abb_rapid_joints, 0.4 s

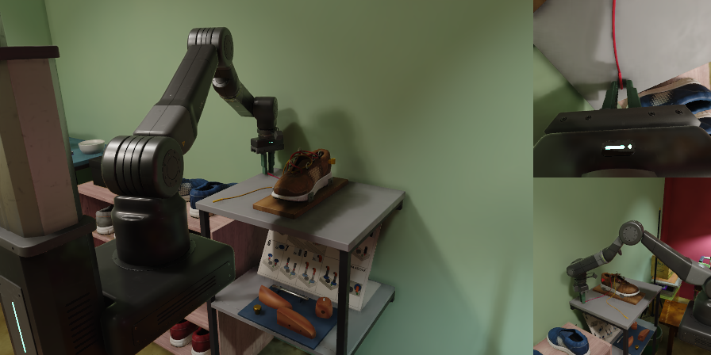R joints -20 67 48 0 64 134, 723 169 817, 0 0 -100, -91 41 0, 15. Torso joints 451. Base. Camera -422 -623 1253, 78 54 -32, 57 -82 -3
MoveAbsJ [-19.7,67.2,48.5,0.1,64.4,133.9], vmax, fine, tool0;
g_MoveTo 14.9;
Set_torso [450.9];
Set_base [0.0,0.0,0.0];

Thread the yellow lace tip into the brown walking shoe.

MoveAbsJ [-20.9,58.6,60.4,0.0,61.1,111.9], vmax, fine, tool0;
g_MoveTo 24.4;
Set_base [-0.1,-0.1,0.0];
